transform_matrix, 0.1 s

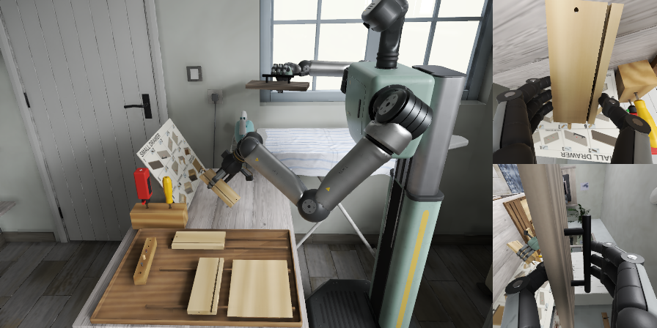R 375 -347 443, 26 96 -2, 1 2 100, 47, tips 0 -34 145, 23 30 146, 0 30 146, -23 30 146. L 623 -49 113, 61 -20 -77, 39 92 7, 68, tips 0 45 145, 23 -41 146, 0 -41 147, -23 -41 146. Base. Camera 453 1106 725, 4 -91 -42, -100 -4 -2
right matrix: -0.964 0.007 0.265 0.375 0.265 0.016 0.964 -0.347 0.002 1.000 -0.017 0.443; gripper: 0.047; thumb: 0.000 -0.034 0.145; index: 0.023 0.030 0.146; middle: 0.000 0.030 0.146; ring: -0.023 0.030 0.146
left matrix: -0.691 0.391 0.609 0.623 0.343 0.918 -0.200 -0.049 -0.637 0.071 -0.768 0.113; gripper: 0.068; thumb: 0.000 0.045 0.145; index: 0.023 -0.041 0.146; middle: 0.000 -0.041 0.147; ring: -0.023 -0.041 0.146
base: 0.000 0.000 0.000

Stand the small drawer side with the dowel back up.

right matrix: -0.964 0.006 0.265 0.374 0.265 0.017 0.964 -0.347 0.002 1.000 -0.018 0.444; gripper: 0.033; thumb: 0.000 0.002 0.131; index: 0.023 0.011 0.141; middle: 0.000 0.011 0.141; ring: -0.023 0.010 0.140
left matrix: -0.595 0.372 0.712 0.616 0.290 0.926 -0.242 -0.044 -0.750 0.062 -0.659 0.124; gripper: 0.053; thumb: 0.000 0.006 0.135; index: 0.023 -0.017 0.142; middle: 0.000 -0.018 0.143; ring: -0.023 -0.018 0.142
